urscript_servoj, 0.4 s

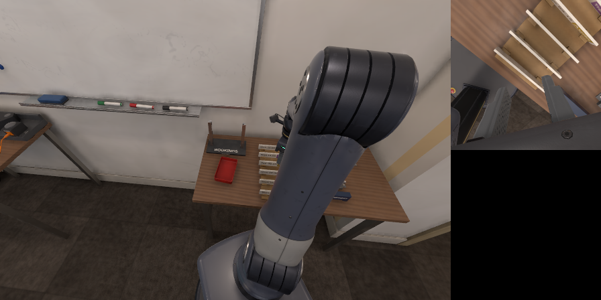R joints 38 21 101 0 58 -72, 352 -226 228, -1 0 -100, 56 -83 -1, 40. Torso joints 489. Base. Camera 14 127 772, 62 -22 -75, -33 -94 0
servoj([0.6581, 0.3642, 1.7642, -0.0001, 1.0203, -1.2488])
rq_move(163)
set_torso([0.489])
set_base([0.000, 0.000, 0.0000])

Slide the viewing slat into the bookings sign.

servoj([0.6669, 0.4942, 1.8120, 0.0012, 0.8375, -1.5603])
set_base([0.000, 0.000, 0.0002])
